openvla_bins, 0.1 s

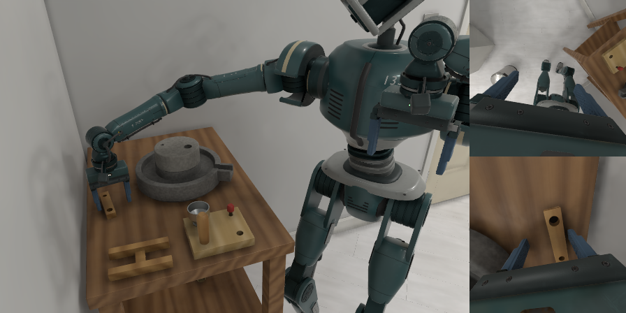R -364 136 1098, 2 87 49, -89 24 -39, 77. L 310 0 664, 3 87 49, -78 -29 55, 110. Base. Camera 666, -3 -87 -49

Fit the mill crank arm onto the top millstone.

128 129 128 128 128 128 179 128 128 128 128 128 128 255 128 128 128
